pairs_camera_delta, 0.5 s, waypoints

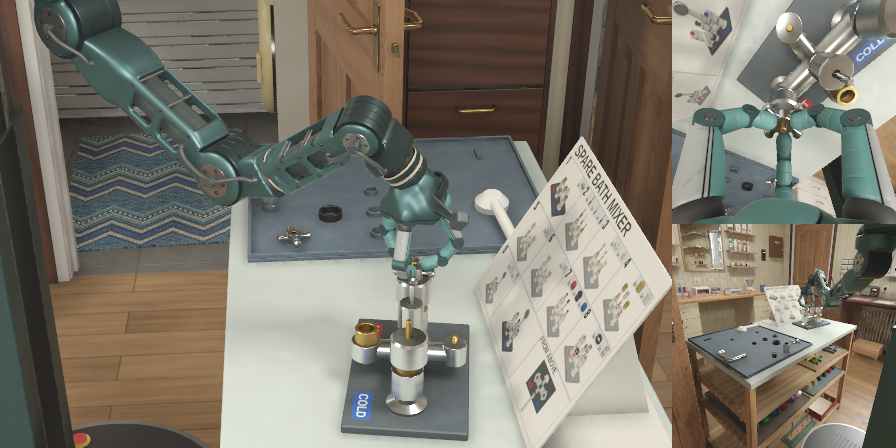R 112 68 1574, 2 88 47, -99 8 -10, 18, tips 0 -18 135, 15 8 135, -15 9 135. Base. Camera 956, -1 -88 -48

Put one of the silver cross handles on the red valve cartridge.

position x=+0 y=+1 z=+0 rotation rx=+0.5 ry=-0.4 rz=+1.3 grip=-1 thumb thumb_x=+0 thumb_y=-1 thumb_z=+0 index index_x=+0 index_y=+0 index_z=+0 middle middle_x=+0 middle_y=+0 middle_z=+1 | base forward=+0 left=+0 turn_left=+0.0
